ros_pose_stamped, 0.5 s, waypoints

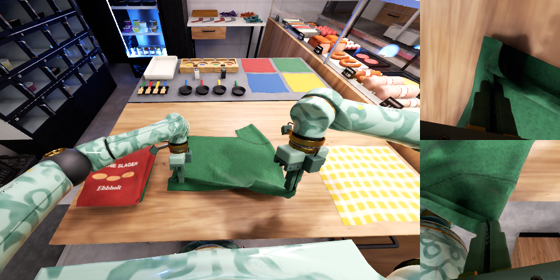R 274 -239 969, -45 4 -89, 15 -98 -11, 3. L 374 88 833, -52 2 -85, 85 -5 -52, 3. Base. Head -4 52. Camera 148 -6 1351, 62 -4 -78, -7 -100 0
right_pose: {position: {x: 0.2739, y: -0.2389, z: 0.9687}, orientation: {x: -0.969, y: -0.085, z: 0.227, w: 0.039}}
right_gripper: {position: 0.0025}
left_pose: {position: {x: 0.3736, y: 0.0880, z: 0.8332}, orientation: {x: -0.699, y: -0.662, z: 0.187, w: 0.194}}
left_gripper: {position: 0.0033}
base: {forward: 0.0000, left: 0.0000, turn_left: 0.000}
head: {pan: -0.071, tilt: 0.901}

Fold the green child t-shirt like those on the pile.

right_pose: {position: {x: 0.3378, y: -0.2426, z: 0.9667}, orientation: {x: -0.977, y: -0.077, z: 0.196, w: 0.031}}
right_gripper: {position: 0.0000}
left_pose: {position: {x: 0.3740, y: 0.0890, z: 0.8327}, orientation: {x: -0.700, y: -0.663, z: 0.183, w: 0.192}}
left_gripper: {position: 0.0000}
base: {forward: 0.0002, left: 0.0000, turn_left: 0.000}
head: {pan: -0.069, tilt: 0.897}
